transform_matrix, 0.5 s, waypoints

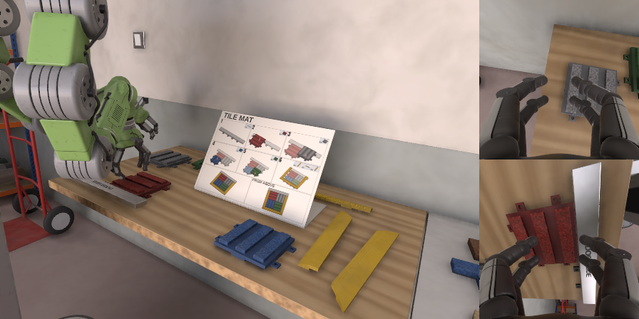R 343 1 857, 13 5 -99, -98 14 -12, 64, tips 19 -40 146, 18 40 147, -18 41 147, -18 -42 147. L 623 245 892, 57 6 -82, 13 -99 2, 36, tips 19 26 147, 18 -26 146, -18 -26 146, -18 26 146. Base. Camera -260 -822 1227, 80 52 -31, 56 -82 6
right matrix: -0.132 -0.983 0.126 0.343 -0.989 0.139 0.050 0.001 -0.066 -0.118 -0.991 0.857; gripper: 0.064; thumb: 0.019 -0.040 0.146; index: 0.018 0.040 0.147; middle: -0.018 0.041 0.147; ring: -0.018 -0.042 0.147
left matrix: 0.813 0.132 0.567 0.623 0.122 -0.991 0.055 0.245 0.569 0.025 -0.822 0.892; gripper: 0.036; thumb: 0.019 0.026 0.147; index: 0.018 -0.026 0.146; middle: -0.018 -0.026 0.146; ring: -0.018 0.026 0.146
base: 0.000 0.000 0.000

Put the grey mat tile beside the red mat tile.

right matrix: -0.620 -0.705 0.345 0.399 -0.705 0.693 0.149 -0.046 -0.344 -0.151 -0.927 0.877; gripper: 0.037; thumb: 0.019 -0.026 0.146; index: 0.018 0.026 0.147; middle: -0.018 0.026 0.147; ring: -0.018 -0.026 0.147
left matrix: 0.875 -0.004 0.484 0.630 0.006 -1.000 -0.020 0.170 0.484 0.021 -0.875 0.858; thumb: 0.018 0.025 0.147; ring: -0.018 0.027 0.147
